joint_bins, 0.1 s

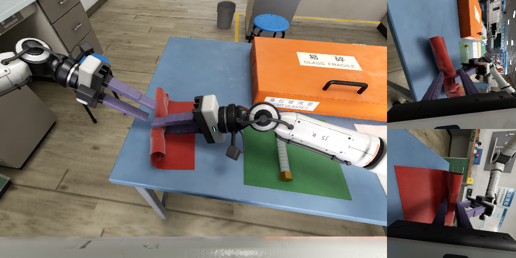R joints 49 38 -73 108 -82 26 -133, 425 90 68, 13 94 -33, 5 32 95, 24. L joints 67 55 -75 88 -46 68 10, 462 124 91, -13 -84 -53, -7 -52 85, 50. Torso joints 301. Base. Head 0 55. Camera 142 0 459, 57 0 -82, 0 -100 0

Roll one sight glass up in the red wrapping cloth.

115 125 139 124 143 130 104 34 128 128 128 128 128 128 128 100 128 128 128 128 128 128
